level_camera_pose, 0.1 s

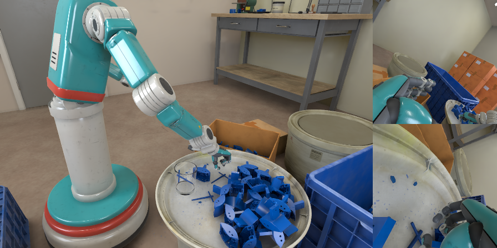R 119 475 635, 18 97 -19, 72 0 70, 9, tips 11 18 72, 11 45 72, 4 28 49, -6 26 43, -14 26 39. L -156 278 991, 37 -2 -93, -93 2 -37, 63, tips 10 8 81, 14 -69 82, 3 -70 83, -8 -70 80, -19 -69 68. Camera 794, 0 44 90, 100 0 0
R530619409518597481572500570009t500500500i500500500m500500500r500500500l500500500 L461569498537498407407502463063t500500500i500500500m500500500r500500500l500500500

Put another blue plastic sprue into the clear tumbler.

R530620408518597482572500570009r500500499
